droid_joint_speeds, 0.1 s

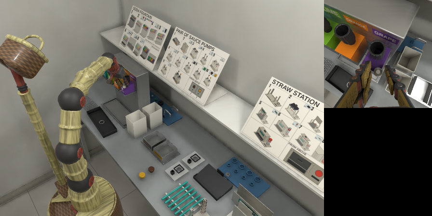R joints -39 -2 24 80 -5 52 12, 553 394 360, 39 22 -89, 49 -87 0, 32. Torso joints 155. Base. Camera -139 -897 1398, 46 60 -65, 78 -62 -2

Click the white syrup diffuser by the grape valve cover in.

[0.02, -0.15, -0.08, 0.04, 0.02, 0.20, -0.04, 0.76, 0.000, 0.000, 0.000, 0.00]
